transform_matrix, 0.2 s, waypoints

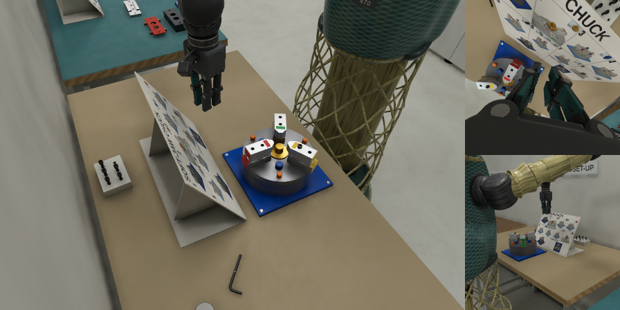R 715 -170 299, 1 1 -100, -20 -98 -1, 18. Base. Camera 1197 246 832, -53 -37 -76, -58 81 1
matrix: 0.980 -0.198 0.005 0.715 -0.198 -0.980 0.007 -0.170 0.004 -0.008 -1.000 0.299; gripper: 0.018
base: 0.000 0.000 0.000

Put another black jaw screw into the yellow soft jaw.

matrix: 0.994 0.105 0.008 0.780 0.105 -0.994 0.003 -0.275 0.009 -0.002 -1.000 0.324
